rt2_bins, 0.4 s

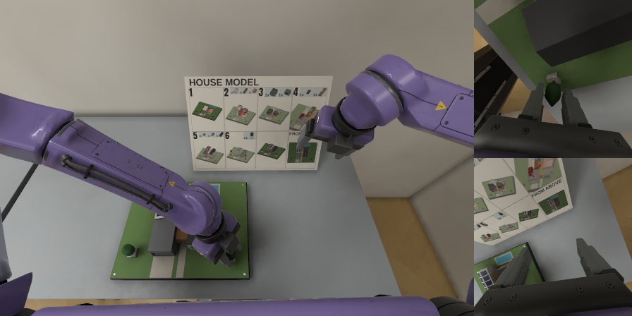R 424 -200 1043, 28 4 -96, -25 -96 -11, 80. L 238 11 868, -19 -28 -94, 82 -57 0, 33. Base. Head -1 55. Camera 123 -2 1435, 57 -1 -82, -3 -100 0

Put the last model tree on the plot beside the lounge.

0 128 128 128 128 128 128 37 138 141 175 134 122 128 56 128 128 128 128 128
